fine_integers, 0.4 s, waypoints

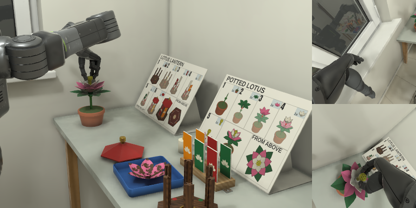R 637 -268 216, 0 0 -100, 81 -58 0, 25, tips 14 28 124, 24 68 125, 7 69 125, -10 41 57, -22 41 52. L 410 237 356, 0 0 -100, -100 0 0, 96, tips 15 12 123, 21 -106 124, 4 -106 125, -13 -107 122, -28 -104 102. Camera -967 -557 591, 95 0 -30, 0 -100 0
63695,-26848,21567,27966,14311,-77,2508,1407,2804,12393,2408,6754,12541,662,6869,12530,-1000,4087,5727,-2153,4086,5155,41036,23741,35614,22204,-22190,11,9600,1509,1199,12309,2108,-10564,12424,400,-10618,12530,-1252,-10691,12154,-2812,-10436,10222

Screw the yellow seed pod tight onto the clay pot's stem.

63711,-27013,21560,21365,23044,34,820,1502,3077,12394,2406,6283,12544,666,6451,12528,-1000,3987,6628,-2153,3886,5955,41091,23656,35600,22202,-22189,-6,9600,1509,1199,12309,2108,-10564,12424,400,-10618,12530,-1252,-10691,12154,-2812,-10437,10222
